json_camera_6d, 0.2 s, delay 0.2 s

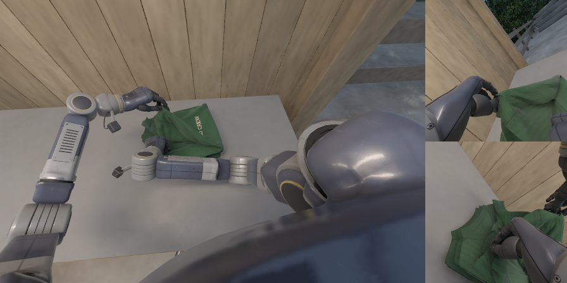R -221 49 675, 10 35 93, -36 -86 37, 0, tips 14 42 125, 21 49 125, 3 49 126, -13 47 122, -28 49 110. L -201 -126 617, 39 20 90, -69 71 14, 0, tips 16 -56 120, 20 -67 126, 5 -39 120, -13 -51 121, -27 -53 109. Base. Head -28 58. Camera 688, 0 -53 -85
{"right": {"position": [-0.221, 0.049, 0.675], "rotation": [-0.929, 0.369, -0.038, -0.356, -0.859, 0.367], "gripper": 0.000, "thumb": [0.014, 0.042, 0.125], "index": [0.021, 0.049, 0.125], "middle": [0.003, 0.049, 0.126], "ring": [-0.013, 0.047, 0.122], "little": [-0.028, 0.049, 0.110]}, "left": {"position": [-0.201, -0.126, 0.617], "rotation": [0.614, 0.673, -0.412, -0.686, 0.714, 0.143], "gripper": 0.000, "thumb": [0.016, -0.056, 0.120], "index": [0.020, -0.067, 0.126], "middle": [0.005, -0.039, 0.120], "ring": [-0.013, -0.051, 0.121], "little": [-0.027, -0.053, 0.109]}, "base": [0.000, 0.000, 0.000], "head": [-0.489, 1.014]}

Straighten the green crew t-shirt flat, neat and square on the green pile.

{"right": {"position": [-0.216, 0.043, 0.652], "rotation": [-0.907, 0.410, -0.096, -0.421, -0.876, 0.234], "gripper": 0.000, "thumb": [0.020, 0.081, 0.103], "index": [0.019, 0.027, 0.115], "middle": [0.005, 0.037, 0.120], "ring": [-0.013, 0.047, 0.122], "little": [-0.027, 0.049, 0.110]}, "left": {"position": [-0.201, -0.126, 0.616], "rotation": [0.614, 0.673, -0.413, -0.686, 0.714, 0.143], "gripper": 0.000, "thumb": [0.020, -0.079, 0.105], "index": [0.020, -0.046, 0.118], "middle": [0.006, -0.038, 0.119], "ring": [-0.013, -0.052, 0.121], "little": [-0.027, -0.053, 0.109]}, "base": [0.000, 0.000, 0.000], "head": [-0.488, 1.014]}
